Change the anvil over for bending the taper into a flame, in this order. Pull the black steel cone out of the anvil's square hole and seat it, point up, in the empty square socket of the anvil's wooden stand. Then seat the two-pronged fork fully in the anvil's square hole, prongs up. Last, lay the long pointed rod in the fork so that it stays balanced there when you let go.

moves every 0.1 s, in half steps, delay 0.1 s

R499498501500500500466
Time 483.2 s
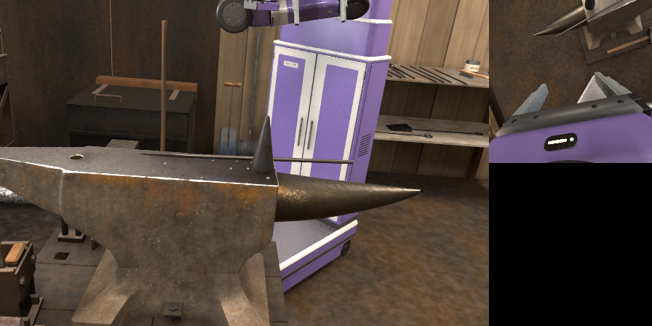C522 R554520554513595473401515507110e589503627

R493504490e499492499
R484514471499502501500e498492490
R475524448496502504500e497490477
R465532429495502506500e495486468
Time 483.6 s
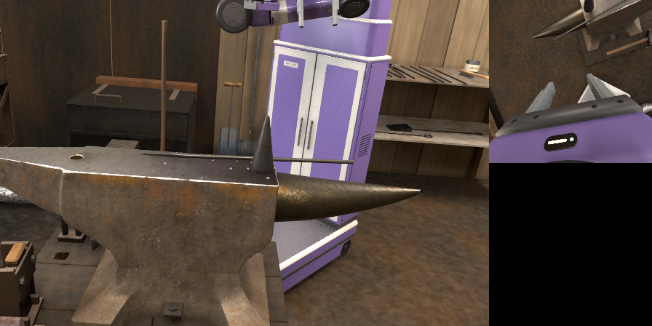C522 R551524547511595471401514508076e589502625

R458538419495502506500e492480459
R457540415493502504500e491492445
R455538414492504506500e493512435
R454540415493504507500e491522428
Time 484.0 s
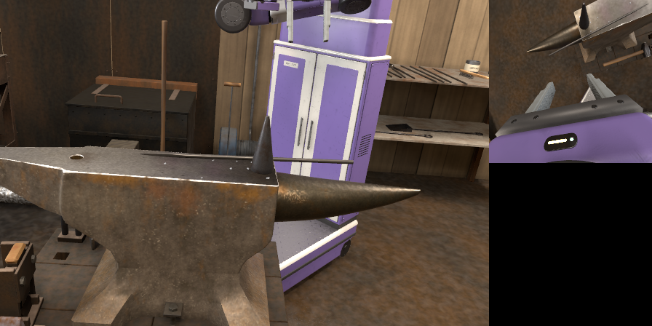C522 R542533528506594468401510510076e587500612

R454540415493502507500e488524428
R454540415492502506500e484528427
R454538415492502506500e481528430
R451538415492504506500e478526433
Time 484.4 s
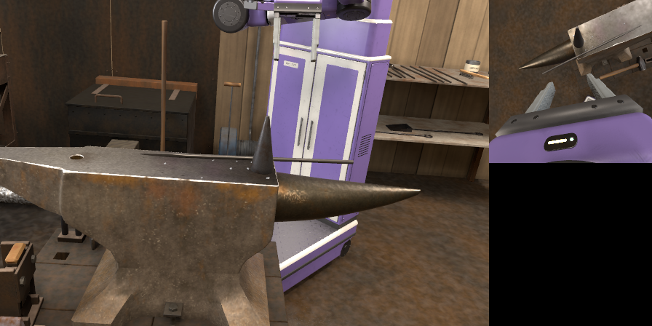C522 R532542509501593464401505511076e584505596

R450538417492504506500
R451538418493502507500
R454544421495502506500
R458552428493502504500e472536446
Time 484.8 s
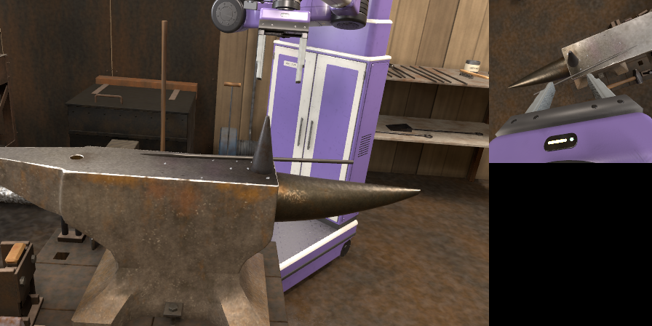C522 R522552491496592461401501513076e577512581

R469560440e478536460
R479568452e482540469
R488564466e490538482
R494548480499500501500
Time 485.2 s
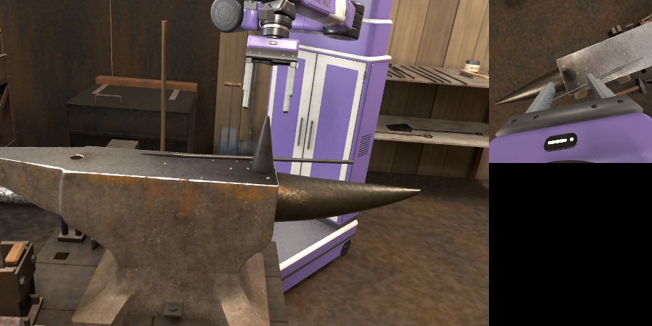C522 R517567479495591459401501514076e573520573

R497526492
hold
hold
hold
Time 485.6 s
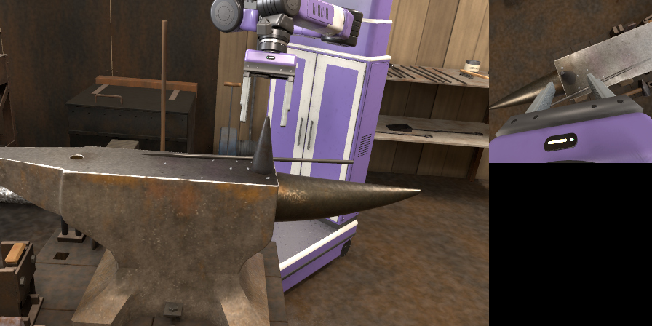C522 R517570478494591459401500514076e573523573

hold
hold
R500494503
hold
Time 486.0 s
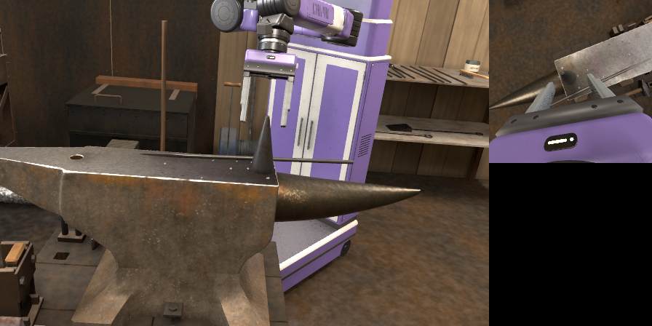C522 R517570478494591458401500514076e573522573

hold
R499500501
R500514494
R500532489
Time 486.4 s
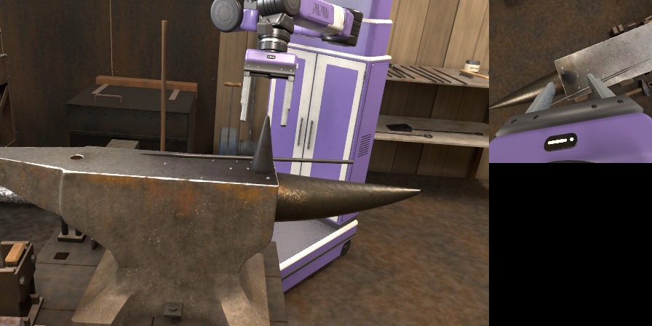C522 R517571478494591459401500514076e573523573

R500546483
R501554479497502500500
R501556479
R502554480
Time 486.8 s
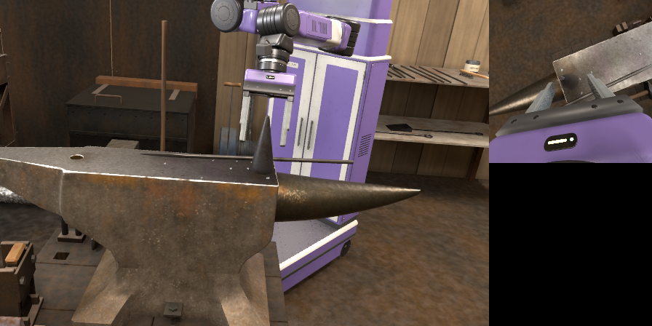C522 R518583473494591458401500514076e571531571

R502548483500502500500e490522490
R501540487
R498528493
R499518499
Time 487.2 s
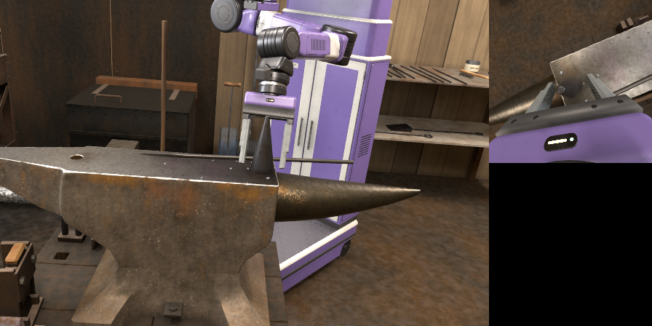C522 R518593470493591458401500515076e569536570

hold
hold
R500502500500500500460
R500502500499500499460
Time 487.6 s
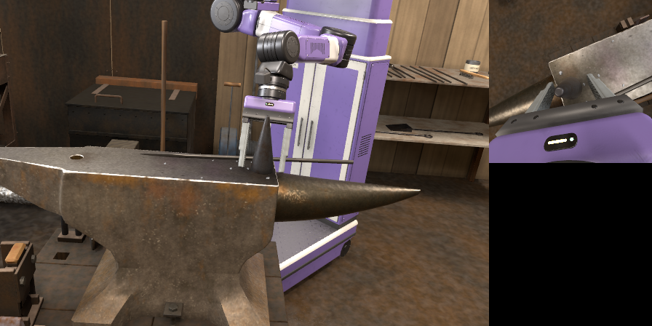C522 R518594470492590458401499516075e569536570

R500502500500498497460
R501502501500498497460
R497504503500500500460
R497504503500500500490
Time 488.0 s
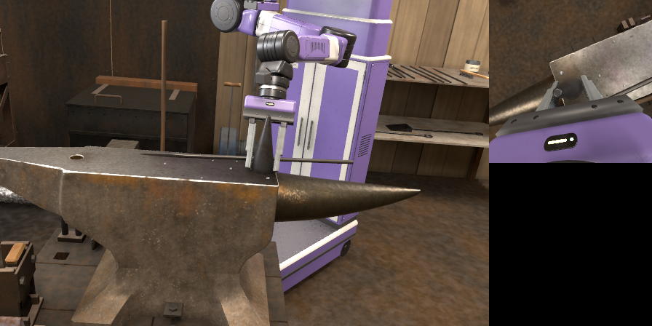C522 R518593470493590458401500515049e569536570

R497504503501500499490
R497504503501500499490
hold
hold
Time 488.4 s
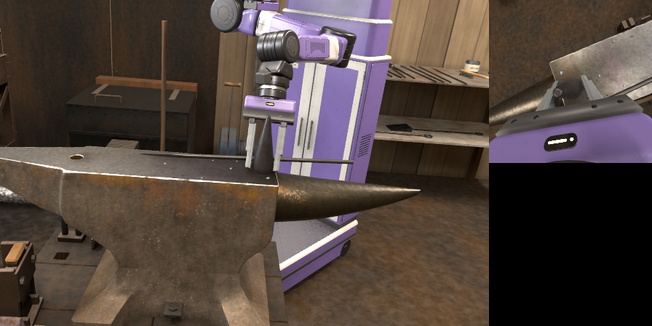C522 R518593470494590458401500515049e569536570

hold
hold
hold
Re494526500
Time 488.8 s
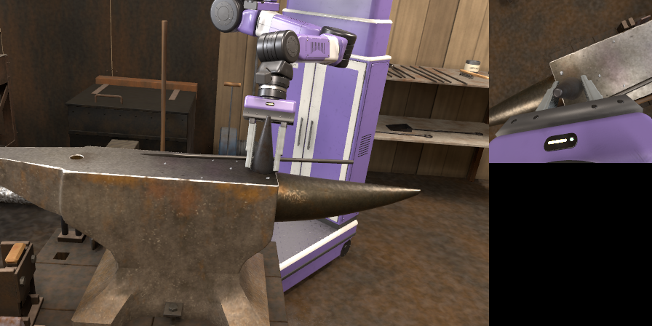C522 R518593470494590458401500515049e569536570

Re492540500
R497502503e490538499
R497498503e494516497
R497490503e501490499
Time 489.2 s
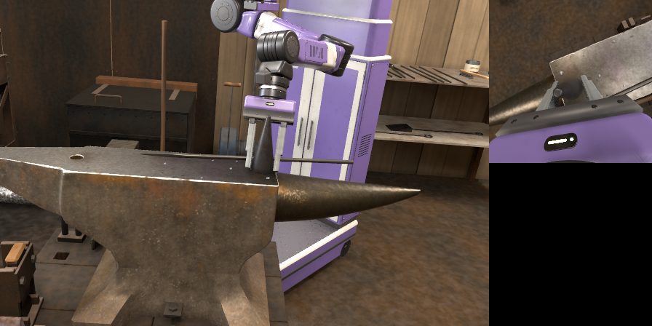C522 R518593470494591458401500515049e568542570

R497470503e503476497
R497446503e501468493
R500420500e503454491
R500402503
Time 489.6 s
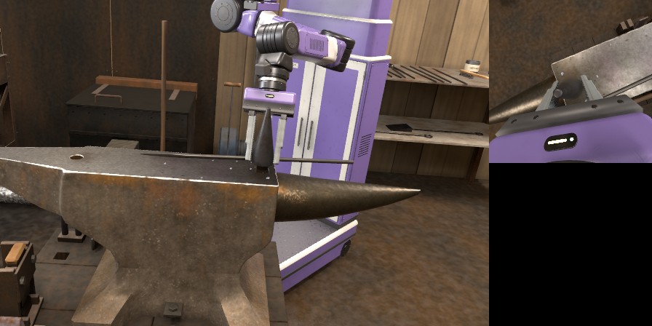C522 R518585470494591459401500515049e568536569

R500394503
R494400503
R473418511
R447434521
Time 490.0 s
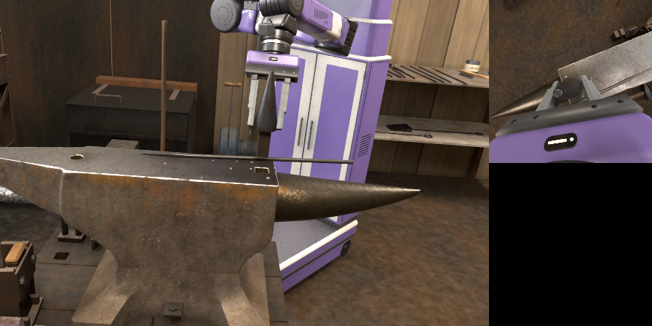C522 R516566471494591458401500515049e568526566

R423462532e484476482
R409488538
R402502540
R401502541e455542460
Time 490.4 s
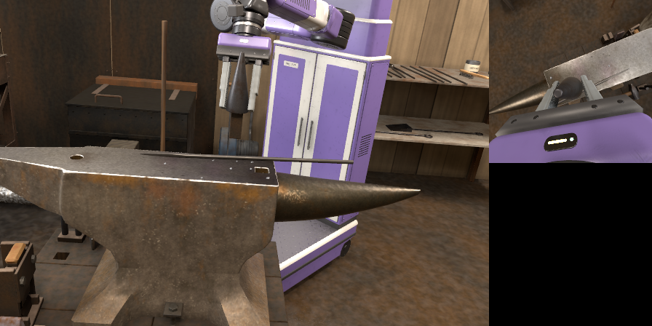C522 R496563478494591458401501515049e562523561

R404500541e445560456
R402502540e445540459
R402500540e444524461
R402502542e438526461
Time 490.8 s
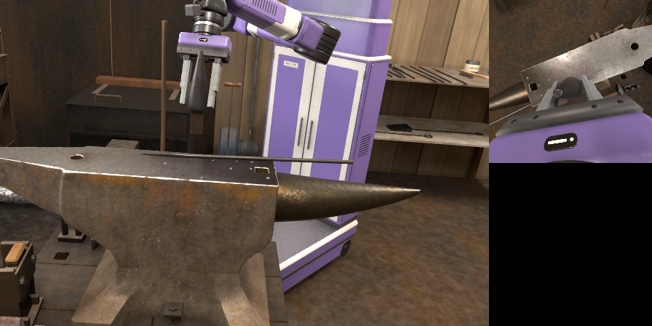C522 R475565486494591458401500515049e550533551

R404500541e434518462
R402500540e432506464
R402500540e431496465
R402500542e428496468
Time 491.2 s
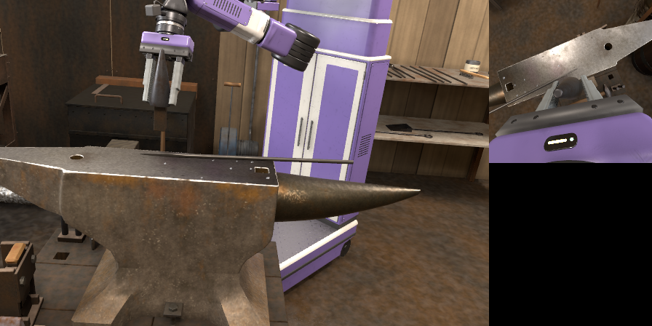C522 R453568494494591458401500515049e534536543

R402500542e426496471
R404500541e420494474
R404500541e414494477
R404500541e413492481
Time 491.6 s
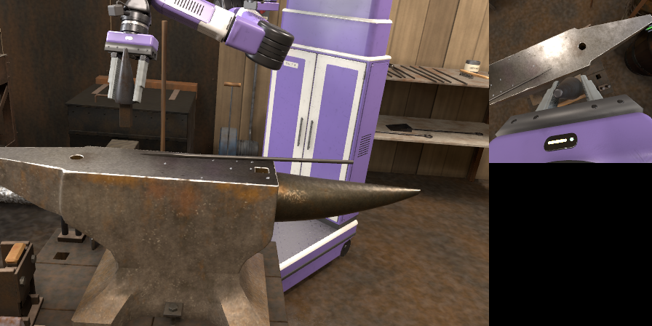C522 R431570502494591458401500515049e516535536

R404506541e415484485
R405512539e418488491
R411526539e425488495
R419542536e436482498
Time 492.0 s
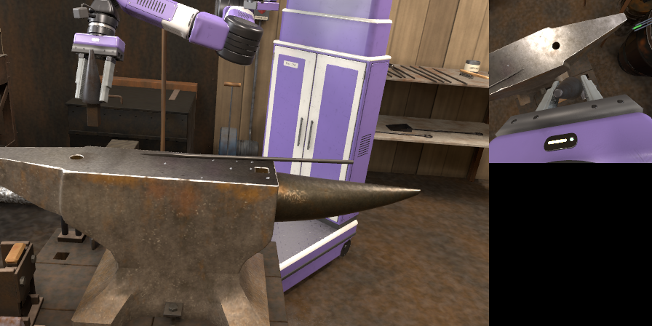C522 R410575510494591458401500515049e497533534

R430558530e448490500
R444570524e451518506
R461580518e468540508
R476588513e480548509
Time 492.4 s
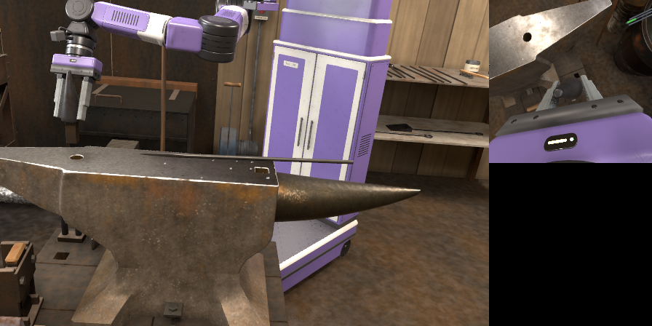C522 R397592515494591458401500515049e485536535

R489594509e493552510
R496596504e497552511
R500596503e502562516
R503594503e505566518
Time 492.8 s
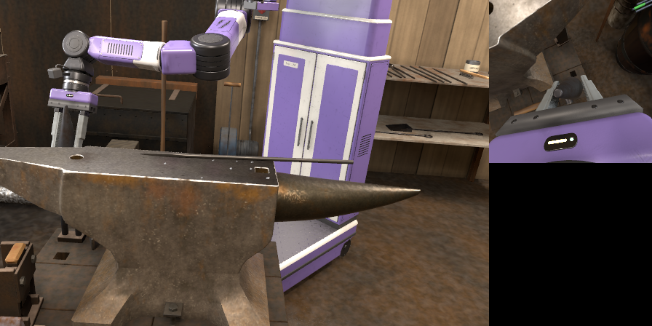C522 R395616516494591458401500515049e483549538

R503588503
R504580501
R504560501
R503538503
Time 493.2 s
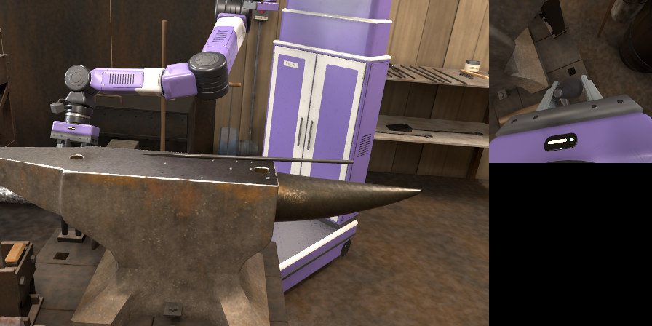C522 R395635516494591458401500515049e483560542

R503514503
hold
hold
hold
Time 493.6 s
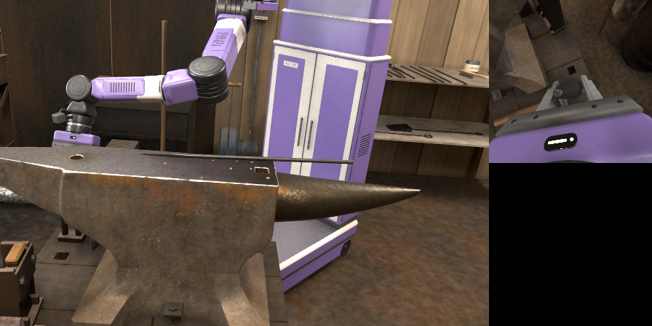C522 R395638516494591458401500515049e483561543

R498498487
R496508472
R495516459
R492520454
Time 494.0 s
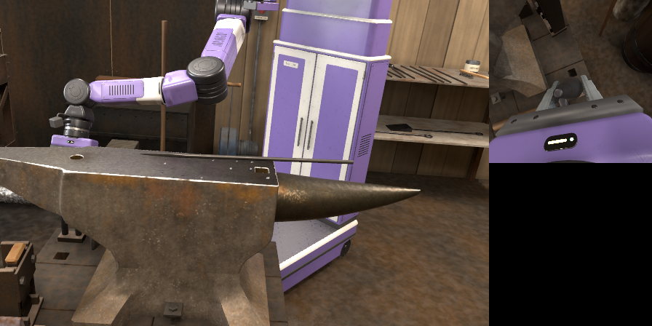C522 R394642510494591458401500515049e482562543

R492524454
R492526456499500499500
R493530466
R498534476
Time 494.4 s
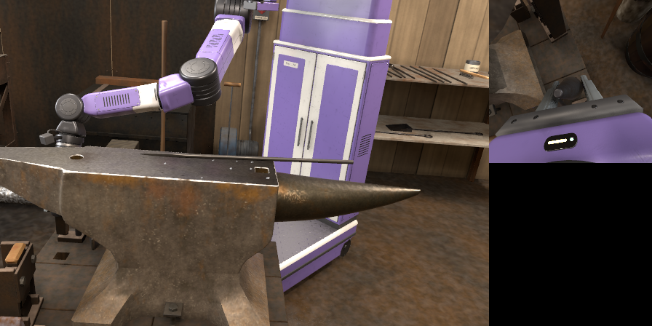C522 R392651499495591458401501515049e476564545

R498536487
R500534494
R500526500
R500518503
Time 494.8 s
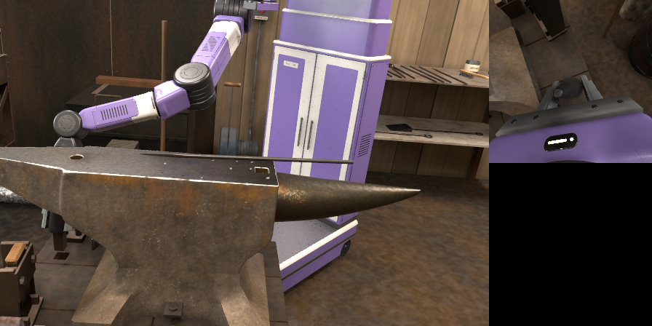C522 R392659497495591458401501515049e473568548

R502506504
hold
hold
hold
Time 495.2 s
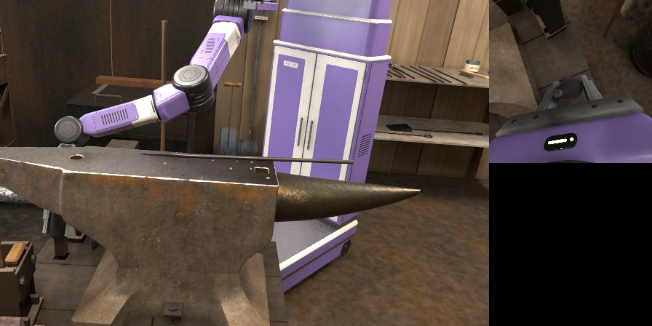C522 R392661498495591458401501515049e473569549

R499496501
R499502501
R499508501
R500512503
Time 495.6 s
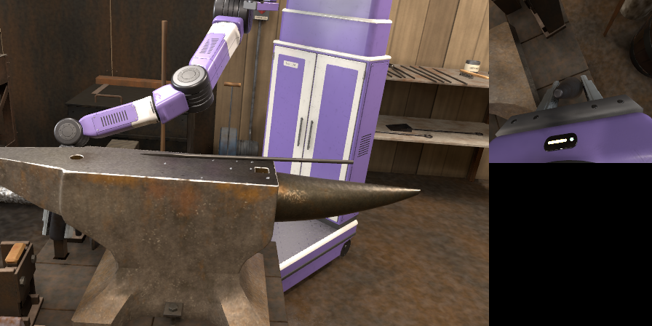C522 R392664497495591458401501515049e471570550

R500522503
R501530501e482510510
R500534503e482512513
R500532503e483516515
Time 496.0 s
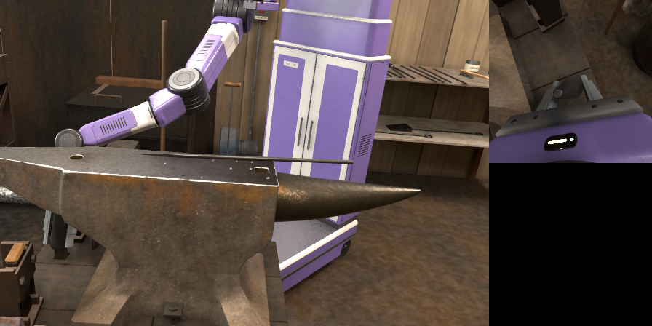C522 R392672498495591458401501515049e468573553

R500522503e486514512
R499508501e490506507
R500504503e494502503
R500504503e496502502
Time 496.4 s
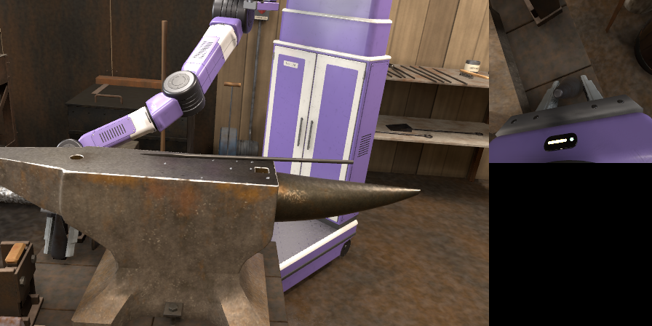C522 R392678498495591458401501515049e465575555

hold
hold
hold
R500498500500500500527
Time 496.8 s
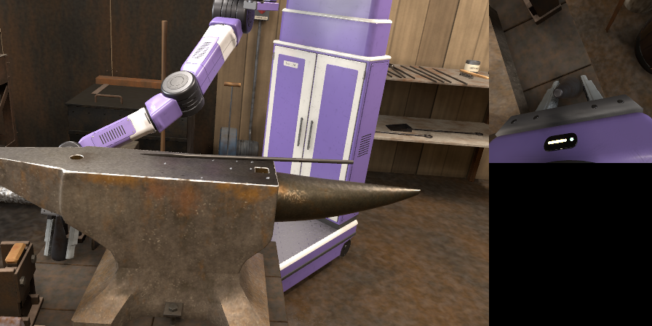C522 R392679498495591458401501515049e465576556

hold
hold
hold
R502496504
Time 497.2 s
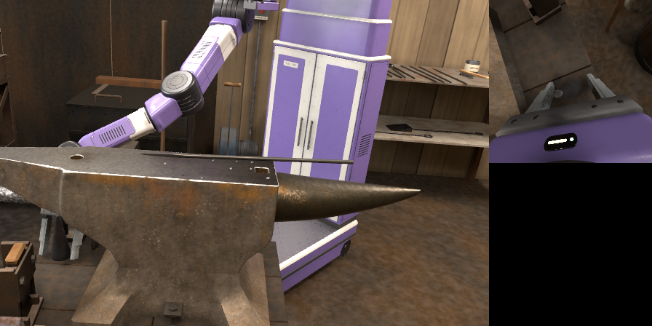C522 R392678497495591458401501515076e464576556

R503478511
R503458520
R505442530
R504432540500498500500
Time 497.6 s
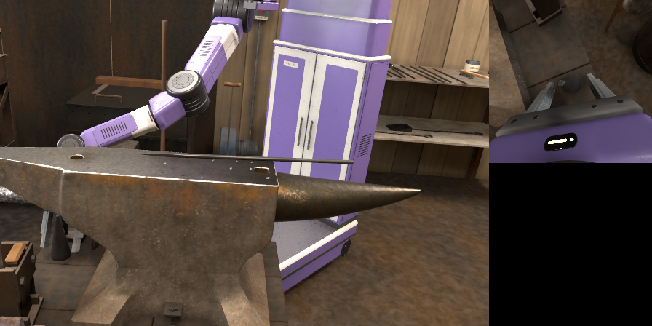C522 R392671502495590458401501515076e471574552

R503434549500494500500
R502444562500490500500
R501458569499486501500e505494494
R499470571497484500500
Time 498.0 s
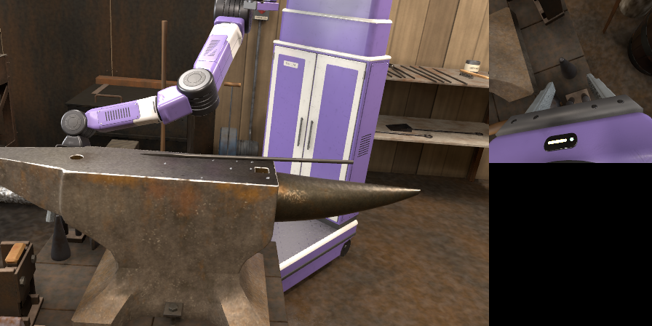C522 R393659514496590457400500508076e476571549

R499480559499486499500
R498486542500488500500
R499492521
R500496508
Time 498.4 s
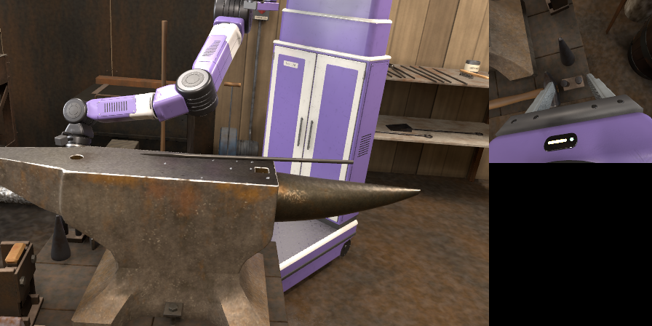C522 R392656524500590456400500499076e475572550

hold
hold
R498514496
R500532489
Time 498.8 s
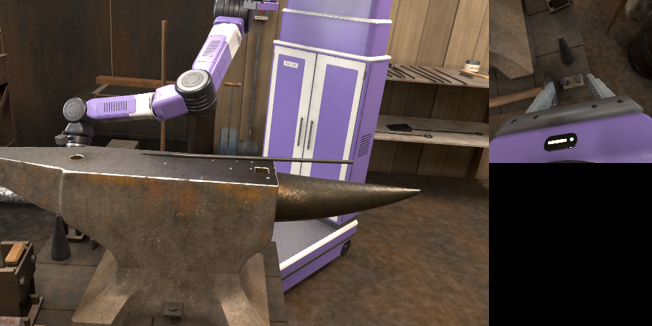C522 R392657524500590456400500500076e474573550

R500544486
R500544486
R500538486
R500530489
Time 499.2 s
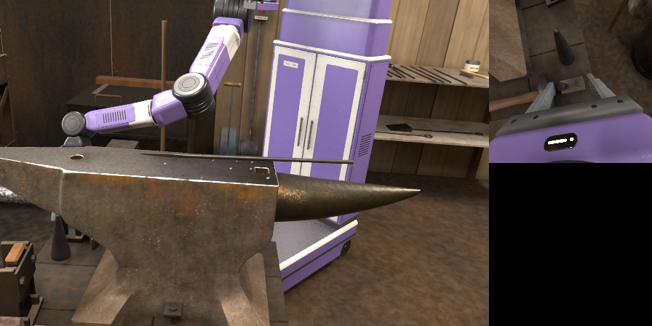C522 R392668520500590456400500500076e472576553

R500516494
hold
R501496501500500500500
hold
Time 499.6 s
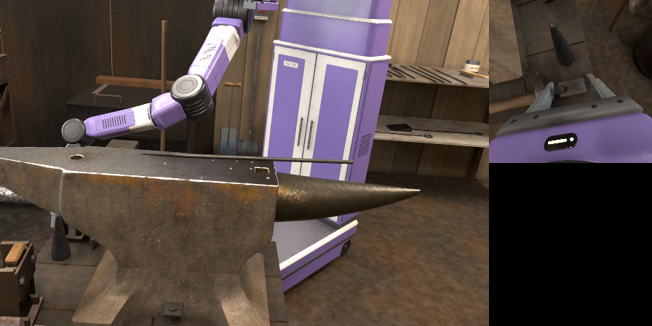C522 R392670519500590456400500500076e471577554

R500496500500500500460
R500498500500500500460
R500498500500500500460
R500496500500500500460
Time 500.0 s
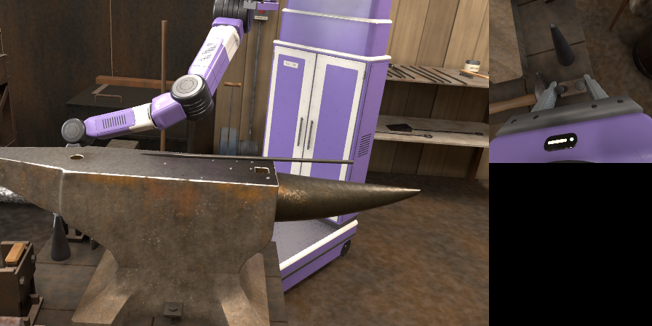C522 R392670519500590456400500500056e471577554

R499496501500500500490
R499496501500500500490
R499496501500500500490
hold
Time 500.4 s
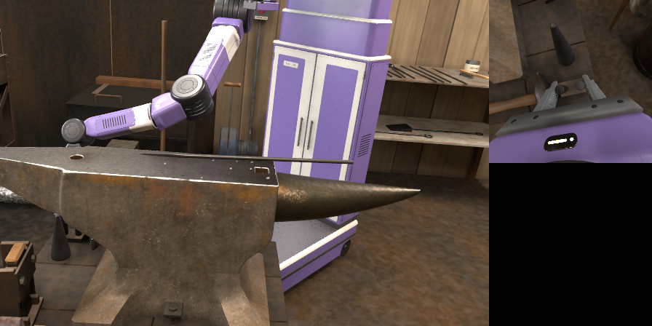C522 R392670519500590456400500500056e471577554

hold
hold
hold
R500486500
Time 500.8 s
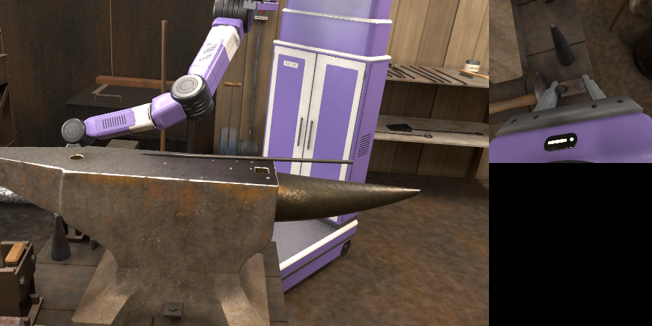C522 R392670519500590456400500500056e471577554

R500472500
R500444500
R499424501
R500406500
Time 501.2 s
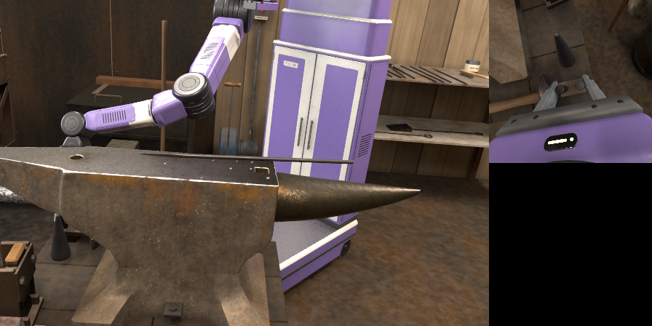C522 R392660520500590457400500500056e473574551

R501400501e515458470
R506398500e516456471
R511396500e518456473
R520392499e526456472
